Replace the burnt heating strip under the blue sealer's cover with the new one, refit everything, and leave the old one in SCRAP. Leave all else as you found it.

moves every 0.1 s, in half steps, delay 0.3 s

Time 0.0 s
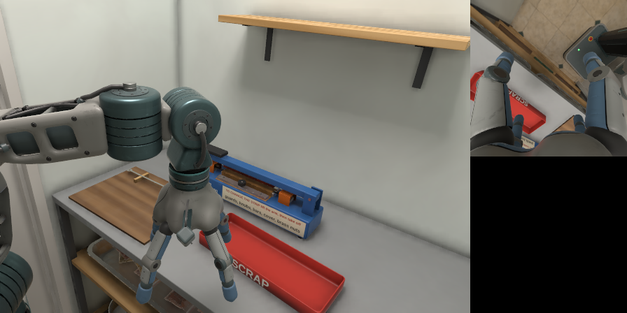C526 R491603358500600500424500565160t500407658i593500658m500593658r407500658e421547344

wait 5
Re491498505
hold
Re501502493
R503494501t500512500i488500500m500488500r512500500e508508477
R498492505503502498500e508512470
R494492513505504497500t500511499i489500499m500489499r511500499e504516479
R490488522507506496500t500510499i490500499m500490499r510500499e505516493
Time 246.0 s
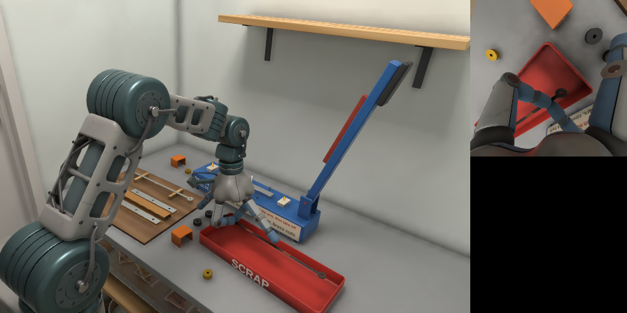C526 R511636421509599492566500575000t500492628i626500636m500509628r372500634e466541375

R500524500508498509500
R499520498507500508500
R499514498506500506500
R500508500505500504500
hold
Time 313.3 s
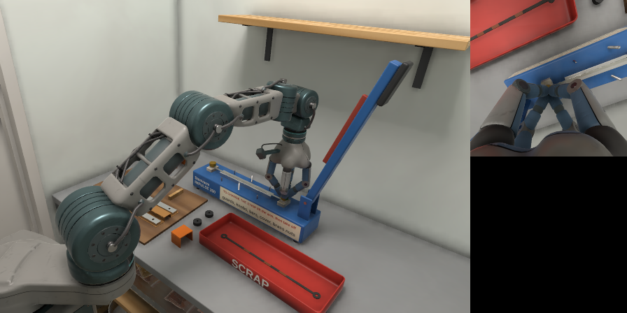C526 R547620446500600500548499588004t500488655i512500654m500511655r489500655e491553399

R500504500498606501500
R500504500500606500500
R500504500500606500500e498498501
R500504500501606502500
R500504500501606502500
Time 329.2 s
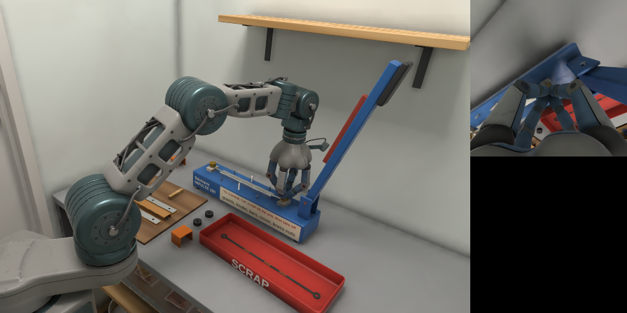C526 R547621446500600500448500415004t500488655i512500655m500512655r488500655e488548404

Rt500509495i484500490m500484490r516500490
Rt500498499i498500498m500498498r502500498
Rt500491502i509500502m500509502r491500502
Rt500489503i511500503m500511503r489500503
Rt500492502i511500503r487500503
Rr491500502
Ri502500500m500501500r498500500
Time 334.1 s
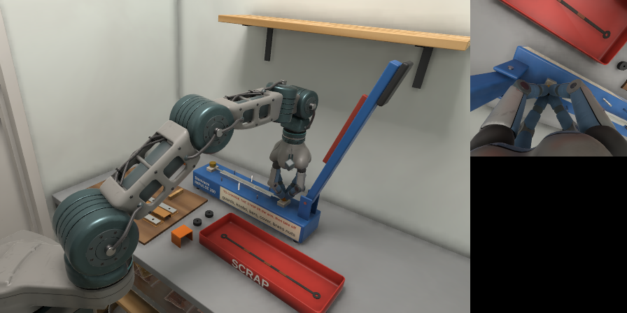C526 R546621445500600500446500584004t500488656i513500656m500511655r488500655e491556399

R500504500500606500500t500505498i492500496m500491496r508500496
R500504500500606500500t500506497i492500495m500490495r509500495e500498500
R500506500500606500500i490500495m500489494r510500495
R500506500500606500500t500507496i489500494m500488493r511500494
R500504500500606500500t500508496i488500493m500487493r512500493
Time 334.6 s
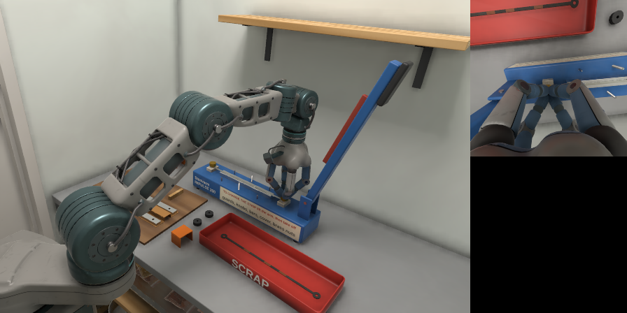C526 R547621446500600500522500598003t500488656i512500655m500511655r489500655e491554400

R500504500501606502500t500509495i487500492m500486491r513500492
R500504500501606502500t500510495i486500492m500485491r514500492
R500504500500606500500t500510494i485500491m500483490r515500491e498498501
R500504500500606500500t500511494i484500490m500482489r516500490
R500504500500606500500t500512493i483500489m500481488r517500489
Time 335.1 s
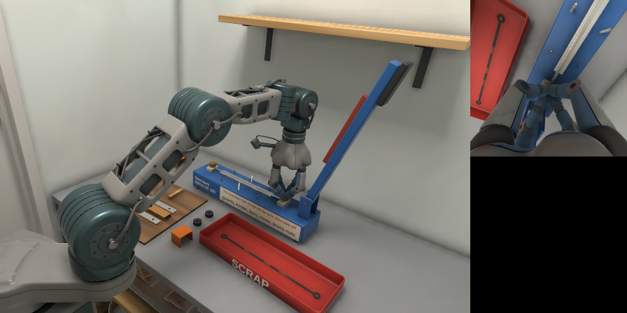C526 R547621446500600500593500537003t500489656i511500655m500511655r489500655e490552401

R500504500500606500500i482500488m500480488r518500488
R500504500500606500500t500513492i481500487m500479486r520500487
R500504500500606500500t500514492i480500487m500478486
R500504500500606500500t500515491i479500486m500477485r522500486e498496501
R500504500500606500500i478500485m500476484r523500485
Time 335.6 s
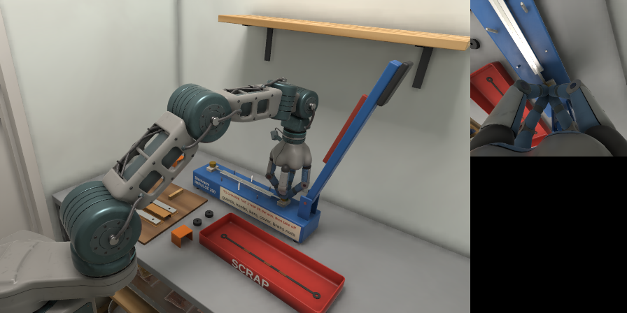C526 R547621446500600500583500444003t500489656i511500655m500511655r489500655e489551402

R500504500500606500500
R500504500500606500500
R500504500500608500500
R500504500500602500500
R500504500500566500500
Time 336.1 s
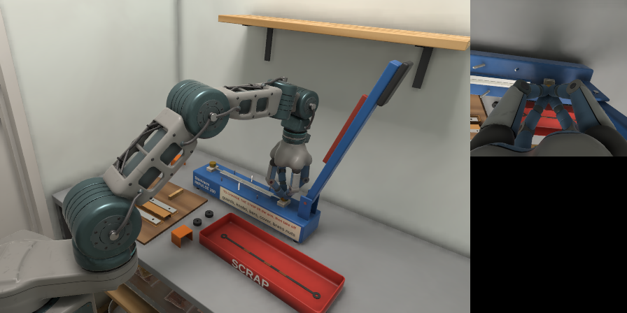C526 R546621445500600500502500400003t500489656i511500655m500511655r489500655e489549403

hold
hold
hold
Rt500513492i480500487m500479486r520500486
R500502500t500500497i496500495m500495494r505500494
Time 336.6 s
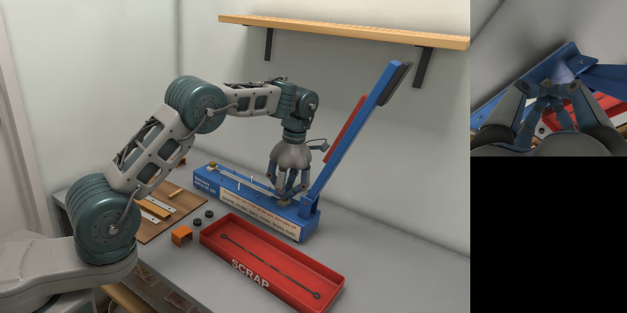C526 R546621445500600500448500414004t500488656i512500655m500511656r488500656e488548404

R500498500t500485501i514500501m500514501r486500501
R501494502t500480502i521500502m500521502r479500502
R500480500i519500504e501502497
R496472500500498500500r489500502e497498495
R475470500500474500500i504500501e482482489
R449474504500446500500e467468482
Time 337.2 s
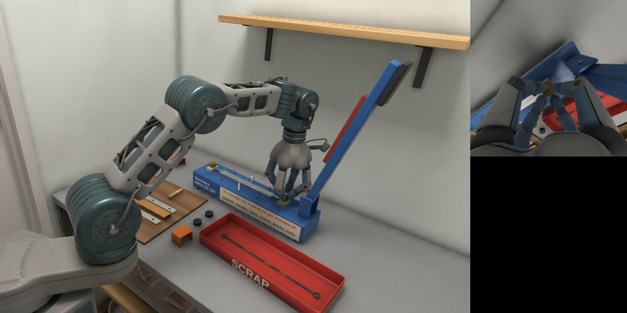C526 R546620446500600500447500415034t500472657i526500656m500525656r474500656e488548404

R427490505500420500500e456462475
R413508505500404500500e452462472
R407518507500398500500e452468472
R406520505498396501500e455474473
R406520505498396501500
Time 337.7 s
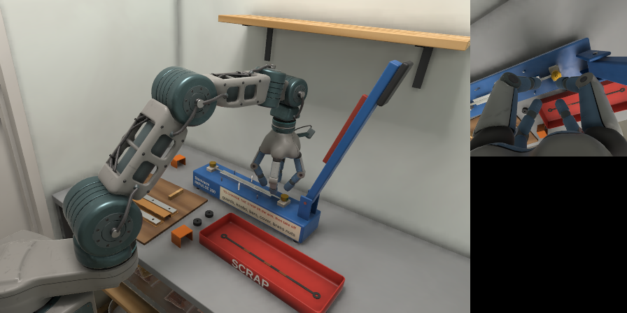C526 R534615446500600500490500400045t500468657i532500658m500532657r468500658e479540399

R407518507501396502500
R407518507501396502500
R407518507498398501500
R407520507498398501500
R407520507499396503500
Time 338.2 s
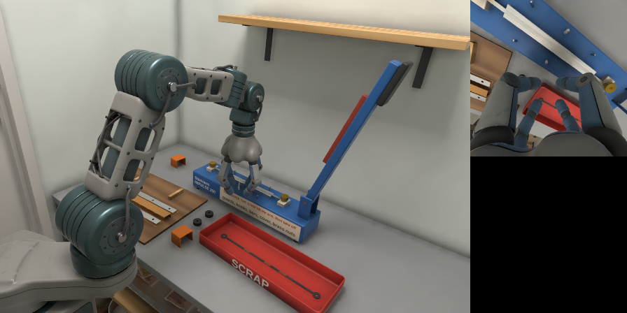C526 R509620448501600500577500436045t500468657i532500658m500532657r468500658e467534392

R409518506501396502500
R407518507501398502500
R407518507498398501500
R407518507498396501500
R407520507498396501500
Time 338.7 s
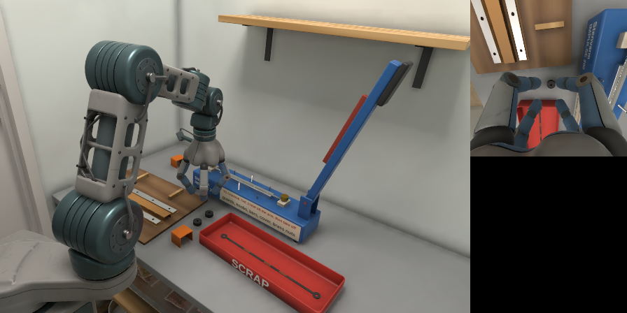C526 R484625450501600500596499527045t500468657i532500658m500532657r468500658e458531389

R407520507501398502500
R409518506501400502500
R414516507500406500500
R432514506500424500500
R453510502498446501500e491506508
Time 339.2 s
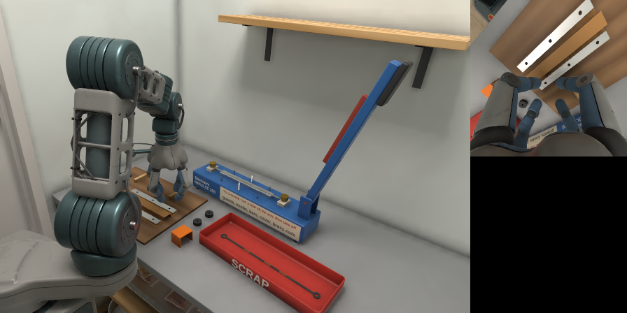C526 R459631452500600500533500594045t500468657i532500658m500532657r468500658e451530390

R475504500499472503500
hold
R501500502500500500500
hold
hold
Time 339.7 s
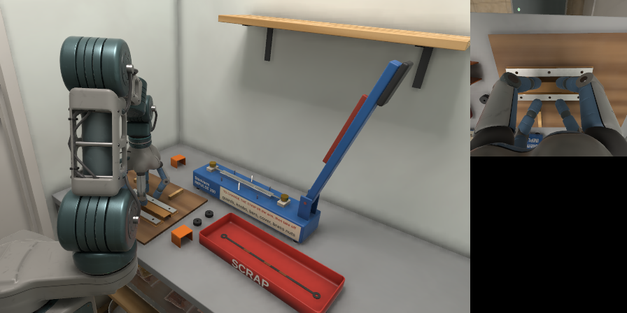C526 R445633453500600500481500598045t500468657i532500658m500532657r468500658e448531391

R500510500
R500518500
R500522500
R500520500
R500514500
